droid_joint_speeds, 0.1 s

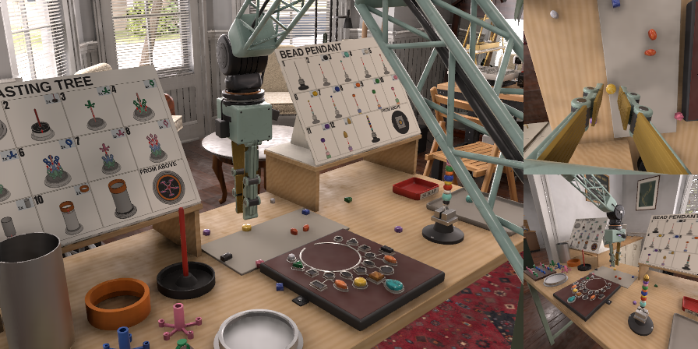R joints 16 46 76 0 58 89, 914 -258 66, 0 0 -100, -97 26 0, 30. Torso joints 33. Base. Camera 7 457 559, 72 -60 -34, -65 -76 -2

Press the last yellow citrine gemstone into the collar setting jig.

[-0.01, 0.03, 0.08, 0.00, -0.12, 0.01, 0.83, 0.000, 0.000, 0.000, 0.00]
